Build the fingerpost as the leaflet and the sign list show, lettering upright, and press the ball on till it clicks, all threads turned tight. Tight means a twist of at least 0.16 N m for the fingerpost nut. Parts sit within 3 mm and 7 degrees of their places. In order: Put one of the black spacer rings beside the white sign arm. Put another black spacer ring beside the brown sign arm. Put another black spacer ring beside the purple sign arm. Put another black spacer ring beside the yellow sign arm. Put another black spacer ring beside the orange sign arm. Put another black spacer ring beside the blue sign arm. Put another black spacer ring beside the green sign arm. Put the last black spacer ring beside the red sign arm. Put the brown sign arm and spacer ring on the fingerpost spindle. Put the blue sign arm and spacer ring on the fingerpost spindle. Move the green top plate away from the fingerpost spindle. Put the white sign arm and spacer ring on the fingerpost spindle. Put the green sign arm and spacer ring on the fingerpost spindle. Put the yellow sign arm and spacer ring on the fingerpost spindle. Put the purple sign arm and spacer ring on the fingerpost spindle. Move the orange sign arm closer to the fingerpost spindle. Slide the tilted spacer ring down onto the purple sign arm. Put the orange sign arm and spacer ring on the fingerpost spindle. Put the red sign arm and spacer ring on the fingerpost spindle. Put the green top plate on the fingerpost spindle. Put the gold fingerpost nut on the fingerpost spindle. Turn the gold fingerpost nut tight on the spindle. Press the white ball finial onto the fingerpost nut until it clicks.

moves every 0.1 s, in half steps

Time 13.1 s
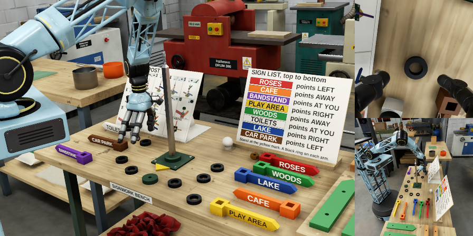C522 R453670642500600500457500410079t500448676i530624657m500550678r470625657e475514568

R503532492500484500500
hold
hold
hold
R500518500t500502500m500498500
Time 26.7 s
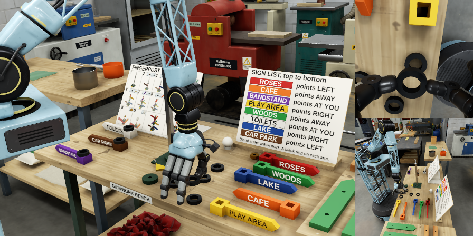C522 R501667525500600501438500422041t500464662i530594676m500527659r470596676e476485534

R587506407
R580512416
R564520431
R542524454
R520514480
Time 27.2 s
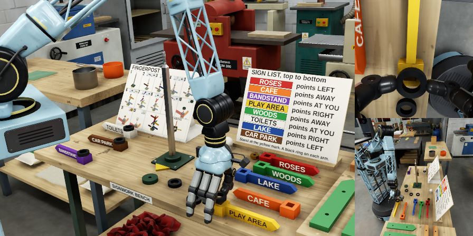C522 R518671507499600500438500422041t500463662i530594676m500527659r470595676e484493527

R507504495
hold
R498500501m500477489r500499500
R498504501t500510496m500484494
R498510505t500502499m500496499r500501500
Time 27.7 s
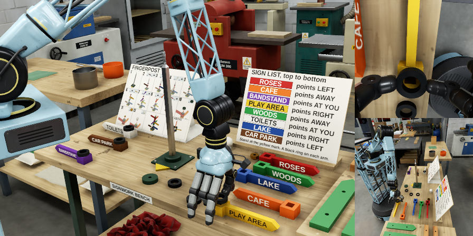C522 R518672507500600500438500422041t500463662i530594676m500527659r470594676e485493527

R498516507t500500501m500500501r500501500
Rt500500501m500501500
Rt500500502
Rt500499503m500500499
Rt500496507m500503499
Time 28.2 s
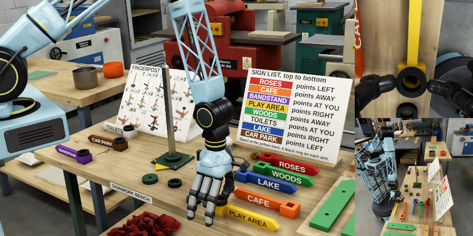C522 R518673508500600500438500422046t500461665i530594676m500529660r470596676e486495526

Rt500493509i500513494m500511508r500512494
R500498500t500492510i500520489m500514514r500517491
R500492500t500491507i500523486m500510515r500517490
R499482503500502500500t500491504i500518487m500509511r500514490
R497462503500506500500t500494501i500512491m500507506r500510492
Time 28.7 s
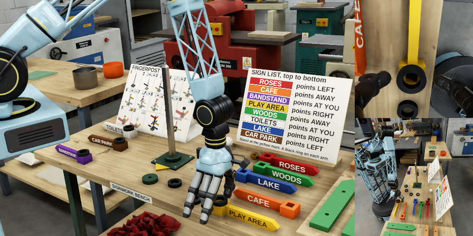C522 R518671508500600500437500422075t500448676i530619662m500546676r470615665e485493527

R489446511500516500500t500498500i500507494m500505503r500511491
R475442529500534500500t500502499
R459452543500550500500t500504499i500502498
R449478551500558500500t500502499
R444506551500560500500t500501500e473496549
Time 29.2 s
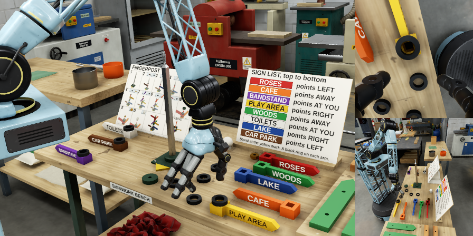C522 R508660518500600500412501452078t500449676i530624657m500549678r470624657e473484539

R449532547500560500500e496514534
R457548540500554500500e513528518
R472556523501540502500e530538501
R485550512501524502500e534534487
R495528504500510500500
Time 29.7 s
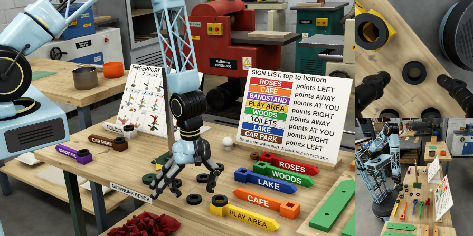C522 R500672525500600500401500488078t500448676i530625657m500549678r470624657e476491543

hold
hold
hold
hold
R500518500t500501500m500499500
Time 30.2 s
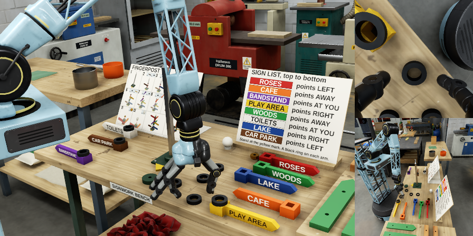C522 R500672525500600500401500488078t500448676i530625657m500549678r470624657e477491542

R499538503t500504498m500496498
R501546502t500508493m500492493
R498538501t500510488m500490488
R496534501t500512484m500488485e528528477
R497532499t500515487m500487489
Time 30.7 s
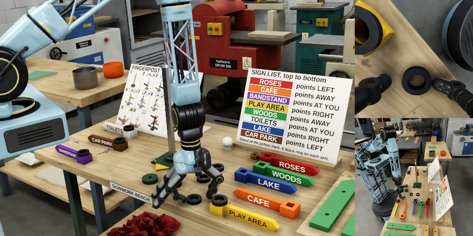C522 R502680525502600500401502488058t500455664i530625657m500536664r470624657e485496532

Rt500514492m500489494
Rt500509497m500496498
R492510497t500505499m500497499
Rt500502505m500494498
Rt500502509i500494505m500484495r500495504
